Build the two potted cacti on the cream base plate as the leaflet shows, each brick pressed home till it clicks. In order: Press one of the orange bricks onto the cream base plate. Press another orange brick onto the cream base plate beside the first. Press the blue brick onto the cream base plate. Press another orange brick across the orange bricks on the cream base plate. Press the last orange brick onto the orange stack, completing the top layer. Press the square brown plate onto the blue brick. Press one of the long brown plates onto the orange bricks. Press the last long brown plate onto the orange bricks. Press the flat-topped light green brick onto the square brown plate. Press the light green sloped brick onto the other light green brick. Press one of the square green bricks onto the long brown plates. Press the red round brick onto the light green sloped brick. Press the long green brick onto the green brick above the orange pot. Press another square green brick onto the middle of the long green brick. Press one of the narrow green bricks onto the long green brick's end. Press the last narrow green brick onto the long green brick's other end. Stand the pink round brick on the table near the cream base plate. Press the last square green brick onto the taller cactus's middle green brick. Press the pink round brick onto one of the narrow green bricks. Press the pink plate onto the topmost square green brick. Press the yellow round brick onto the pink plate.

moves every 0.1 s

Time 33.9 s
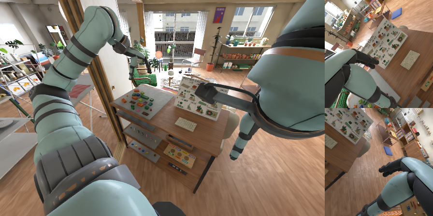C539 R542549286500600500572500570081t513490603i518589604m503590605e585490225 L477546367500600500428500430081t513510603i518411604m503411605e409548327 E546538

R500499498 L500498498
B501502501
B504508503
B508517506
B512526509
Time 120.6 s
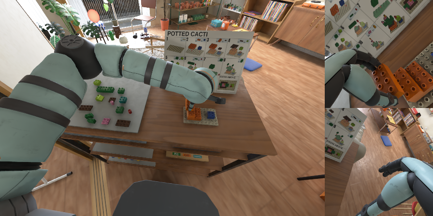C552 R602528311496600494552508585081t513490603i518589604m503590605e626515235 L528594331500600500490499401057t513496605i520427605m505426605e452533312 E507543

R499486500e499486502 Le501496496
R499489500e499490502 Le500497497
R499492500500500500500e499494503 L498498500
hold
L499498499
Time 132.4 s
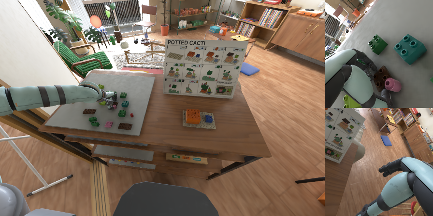C551 R603530314496600493552508585081t513490603i518589604m503590605e627516239 L428622358500600497491497400027t513488591i513433591m505463563e382544285 E507543

Li500500501
Lt500497500i500502501
Lt501495500i501505501
hold
Li501505501
Lt500498500i500505501
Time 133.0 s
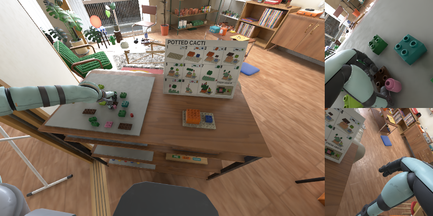C551 R603530314496600493552508585081t513490603i518589604m503590605e627516238 L428622358500600497491497400020t514484591i514438591m505463563e382544285 E507543

Li500505501
Lt499504500i500505500
L500500498i501505500
Lt500499499i500502499m500500499
Lt501494499i501503499m500500497
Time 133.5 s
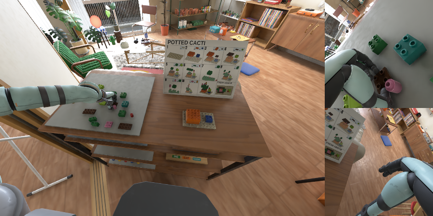C551 R603530314496600493552508585081t513490603i518589604m503590605e627516238 L428622358500600497491497400019t513485590i514443591m505463562e382544285 E507543

Lt501493499
L500496499i501504499m500500497
L500491499m500500497
L500485499i500505498
L501481499m500500497
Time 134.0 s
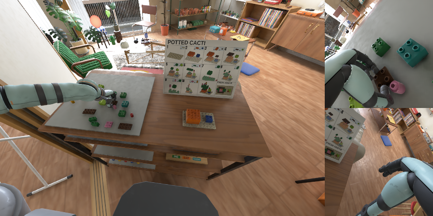C551 R603529314496600493552508585081t513490603i518589604m503590605e627516238 L428618357500600497491497400016t514482591i514443591m505463558e382543284 E507543

L502475499
L506470497e501486499
L517468495499500499500t499497498i501505499m500500498e505485504
L530470493
L541479491499500499500
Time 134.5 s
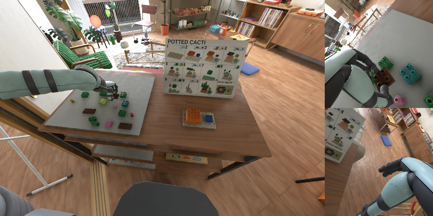C551 R603529314496600493552508585081t513490603i518589604m503590605e627515238 L438603355501600496491496400016t514482591i514442592m505463555e383535284 E507543

L548488489499500499500m500499498
L551495488499500499500
L551498488499500499500
L551498488499501499500
L551498487499501498500
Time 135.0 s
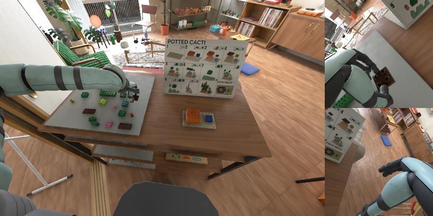C551 R603529314496600493552508585081t513490603i518589604m503590605e627515238 L466601349503600494490494401017t514481591i514442592m505462553e395537296 E507543

L551497487499500498500e534501524
L551498488499500499500e540499524
L550498488499500499500
L550498488
L551498488499501498500
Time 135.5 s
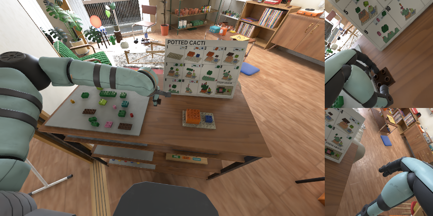C551 R603530314496600493552508585081t513490603i518589604m503590605e627516238 L495601343504600492490492401017t514481591i514442592m505462553e416537309 E507543

L551498488
L550497488500500498500
L549498488500500498500
L550498488
L550498488499500498500
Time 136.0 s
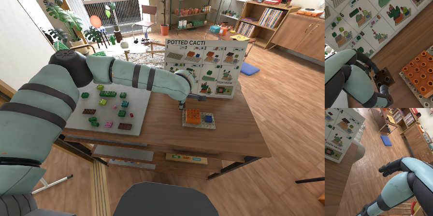C551 R603530314496600493552508585081t513490603i518589604m503590605e626516238 L524601337507599490490491401017t514481591i514442592m505462553e442538314 E507543

L550497488
L549498488500501498500
L547502488500501498500
L544507489500500498500
L535514492500500498500
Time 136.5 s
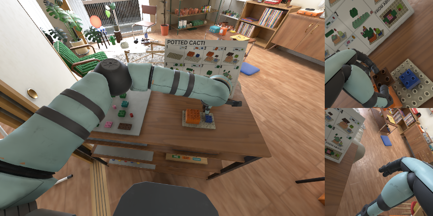C551 R603530314496600493552508585081t513490603i518589604m503590605e626516238 L550603331508599488489489401017t514481591i514442592m505462553e468542310 E507543

L525520494
L513522496500500498500
L504519499
L499512500
L498506500
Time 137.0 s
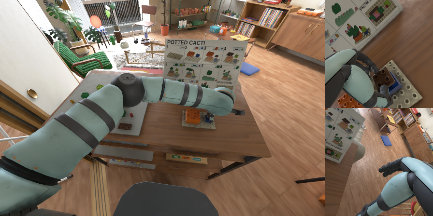C551 R603530314496600493552508585081t513490603i518589604m503590605e626515238 L556613330510599488489489401017t514481591i514442592m505462553e475550306 E507543

L499503499
L499501499
L499500499
L498500499
hold
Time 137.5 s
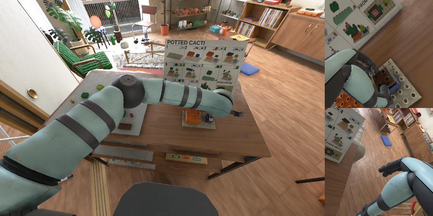C551 R603530314496600493552509585081t513490603i518589604m503590605e626515238 L556615330510599488489489401017t514481591i514442592m505462553e475551306 E507543

hold
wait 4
L498498499
hold
Lt498498498i501506497
hold
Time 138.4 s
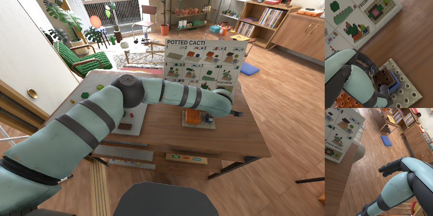C551 R603530314496600493552508585081t513490603i518589604m503590605e626515238 L555615330510599488489489401017t513482591i515442592m505462553e475551306 E507543

hold
L499499499500500498500
L498500499500499497500
L498501499500498496500
L498501499500498496500
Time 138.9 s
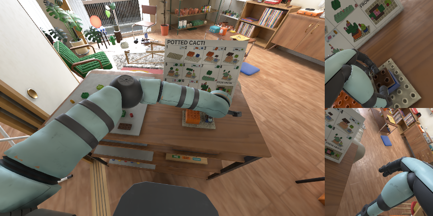C551 R603530314496600493552508585081t513490603i518589604m503590605e626515238 L555616330515598488490489401017t512482591i515442591m505462553e474552307 E507543

L497501499
hold
L499500498
hold
L500499498
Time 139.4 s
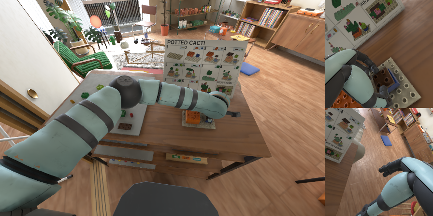C551 R603530314496600493552508585081t513490603i518589604m503590605e626516238 L555616330516598488491489401017t512482591i515442591m505462553e473552307 E507543

L501499499
L500499501t501498499
hold
L498499500
L498499499
hold
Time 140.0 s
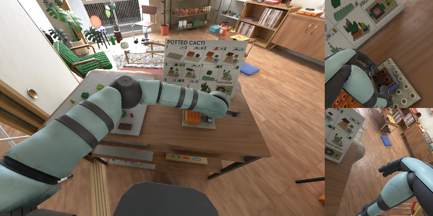C551 R603530314496600493552508585081t513490603i518589604m503590605e626516239 L555616330516598488491489401017t513482591i515442591m505462553e473553307 E507543

hold
L499498499t500499499i500503499
Lt499500500i500501500
L499497499t500501500i500499500
L499496499501500501500t500502500i500498500e504495498
L500494498504501504500t500503500i500497500
L501493498506502508500t500504500i500495500m500500501
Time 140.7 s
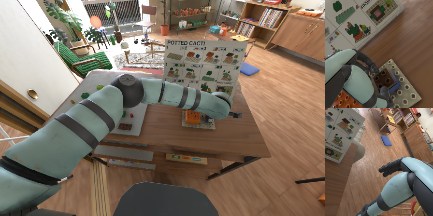C551 R603530314496600493552508585081t513490603i518589604m503590605e626516238 L556615330511599492490493401021t513484591i515440591m505462553e475551307 E507543

L502493497508503510500t500502500i499496500m500501505
L502493497508503510500i499497500m500500505
L500495498505501506500m500500505
L499497499t501499499m500500505
hold
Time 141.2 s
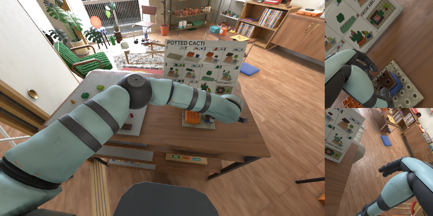C551 R603530314496600493552509585081t513490603i518589604m503590605e626516239 L556614330500600500488500401023t513485591i514436591m505463560e481548304 E507543

hold
Lt500498500i500503500
Lt500496500i500505500m500500501
Lt501496500
L498499499i501505500
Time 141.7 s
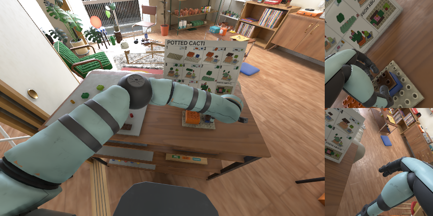C551 R603530314496600493552508585081t513490603i518589604m503590605e626516239 L556614330500600500488500401017t514482590i514441591m505463562e481548304 E507543

Lt501497500i501505500
L498499499
Lt500497500i500505500
L498499499t500497500i500505500
Lt500497500
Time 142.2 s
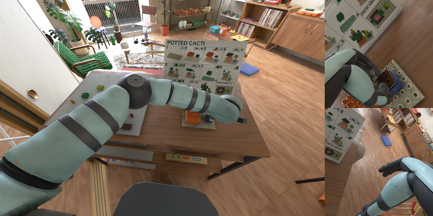C551 R603530314496600493552508585081t513490603i518589604m503590605e626516239 L556614330500600500488500401009t514478590i515448591m505463562e480549304 E507543

Lt500497500i500505500
L498499498t500497500i500505500
L498500498t500496500
L499502499i500505500
L499505499t500496500i500505500
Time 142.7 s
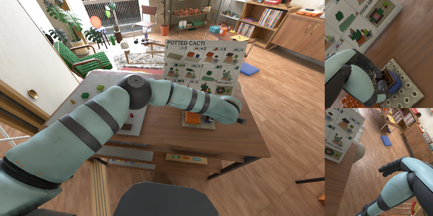C551 R603530314496600493552508585081t513490603i518589604m503590605e626516239 L556615330500600500488500401002t515473590i516454592m505463562e480549304 E507543

L499507499i501505500
L499509499t500497501
L499507499t500497501
L499507500
L499507501t500498502
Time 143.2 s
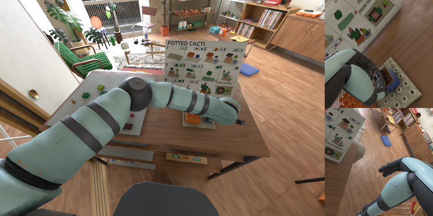C551 R603530314496600493552508585081t513490603i518589604m503590605e627516240 L556617330501600500488500401000t515469588i516458591m505463562e481551305 E507543

L499506501
L499501501
L499494501t500498502
L499486501t500497502
L498480499t500496500
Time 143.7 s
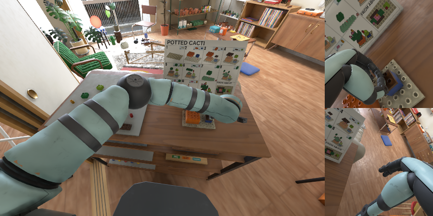C551 R603530314496600492552509585081t513490603i518589604m503590605e626516238 L555613330500600500488500401000t515467591i516457592m505463562e480549303 E507543

L498484497t500499499i500502498
Lt501496497i501505496m500500498
Lt501494496i501508495m500500497
Lt501493496i501508495
Lm500500497
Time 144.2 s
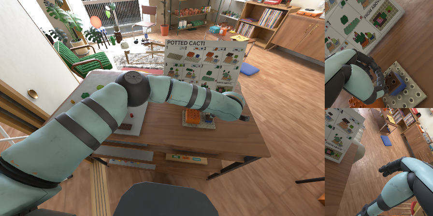C551 R603530314496600493552508585081t513490603i518589604m503590605e626516239 L556611330500600500488500401000t515466590i518459591m505463560e480547304 E507543

Lt500497499i499503498m500500497
L498493499t500500499i499501499m500500498
L498484499t499509502i499491501m500500501
L493478498t498519502i497478501
L483478497t498521501i497476500
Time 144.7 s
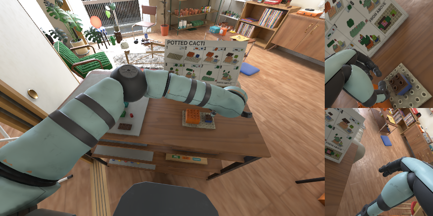C551 R603530314496600493552508585081t513490603i518589604m503590605e626516239 L553604330500600500488500401010t513477592i515445593m505463559e478543305 E507543

L470484497m500500504
L458493496t500508499
L450500495499500501500e459488513
L447502495
L447502495
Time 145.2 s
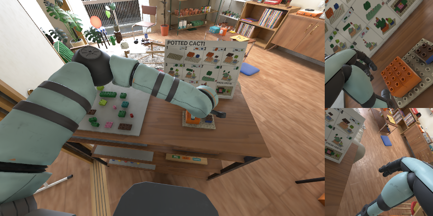C551 R603530314496600493552508585081t513490603i518589604m503590605e626516238 L530602327500600500488500401028t513489591i513433592m505463563e458536312 E507543

L447503495498500501500
L448503495
L448503495
L447503495
L447503494
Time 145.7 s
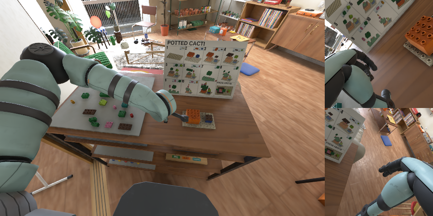C551 R603530314496600493552509585081t513490603i518589604m503590605e627516238 L501604325500600499487499401028t513489591i513433592m505463563e431534312 E507543

L447503494499499501500
L447503495
L447503495499500501500
L447504495
L449503495499500500500
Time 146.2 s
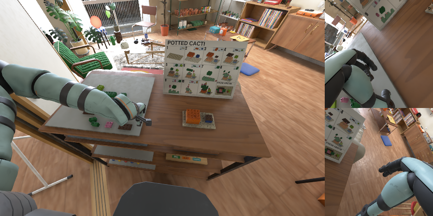C551 R603530314496600493552509585081t513490603i518589604m503590605e627516238 L473607323500600498488498401028t513489591i513433592m505463563e403535302 E507543

L451503495
L456504495499500501500
L463507496
L473511497
L484514498
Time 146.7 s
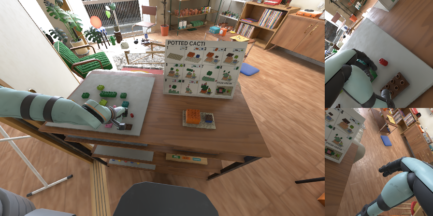C551 R603530314496600493552508585081t513490603i518589604m503590605e627516239 L453611321499600497487497401028t513489591i513433592m505463563e384535285 E507543

L492511499
L497504499
hold
hold
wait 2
L501499499
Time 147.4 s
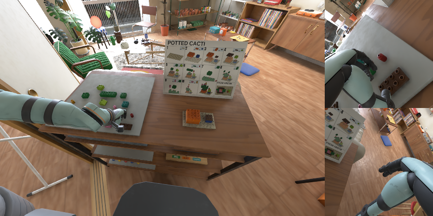C551 R603530314496600493552508585081t513490603i518589604m503590605e627516239 L452614321499600497487497401028t513489591i513433592m505463563e383537284 E507543

hold
hold
hold
L500508499
L501518499
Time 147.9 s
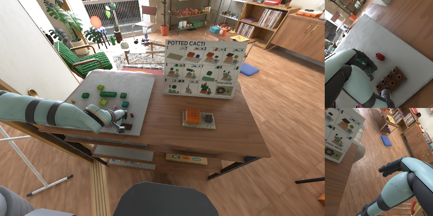C551 R603530314496600493552508585081t513490603i518589604m503590605e627516239 L452617321499600497487497401028t513489591i513433592m505463563e383538285 E507543

L500517499e506509508
L500512499
L500509499
L499506499
L499503499
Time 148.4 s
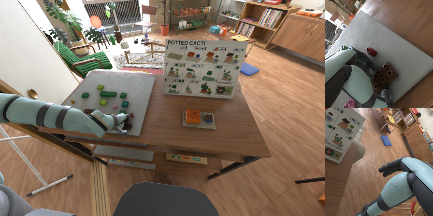C551 R603530314496600493552508585081t513490603i518589604m503590605e627516239 L452622321499600497487497401028t513489591i513433591m505463563e385542287 E507543

hold
L500500499499500500500
hold
hold
Lt500497500i500502501
Lt501494500i501505501
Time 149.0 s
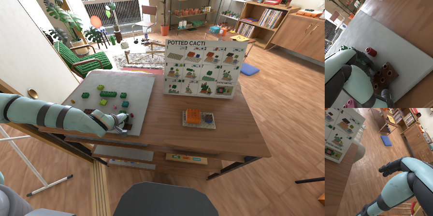C551 R603530314496600493552508585081t513490603i518589604m503590605e627516239 L452622321499600497488497401027t513488591i513434591m505463563e385542288 E507543

hold
Li501505501
Li500505501
hold
Lt499504500i500505501
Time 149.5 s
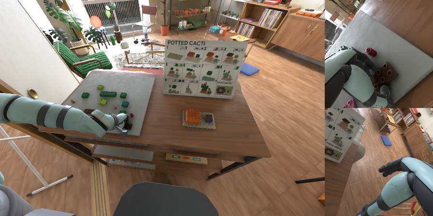C551 R603530314496600493552508585081t513490603i518589604m503590605e627516239 L452622321499600497488497401019t514483591i514440591m505463563e385542288 E507543

Li500505500
L499501498t500500499i500502499
Lt501495499i501503499m500500498
L499499498t501493499m500500497
L500496498i500503499
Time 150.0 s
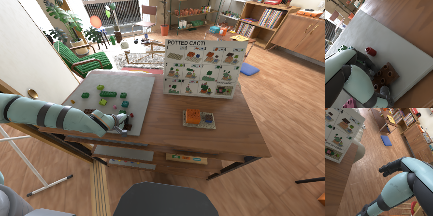C551 R603530314496600493552508585081t513490603i518589604m503590605e627516239 L452623321499600497488496401017t514483590i515443591m505463561e385542287 E507543

L500492499i500505499m500500497
L499486499t500496499m500500497
L500480499
L502475500500500499500m500500497
L506472500
